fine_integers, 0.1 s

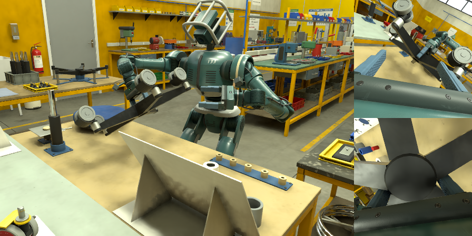R 569 -50 212, 9 55 -83, -16 -82 -56, 90. L 548 238 307, 43 -90 0, -86 -41 30, 110. Base. Camera 1502 742 556, -80 -52 -30, -55 84 1
56927,-4994,21229,-25404,2372,-559,8956,54850,23833,30668,15927,-6945,13050,11000,0,0,0

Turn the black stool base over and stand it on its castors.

56535,-4902,25043,-23942,2240,-817,8102,54704,23834,30758,15923,-6955,13067,11000,-8,-4,0
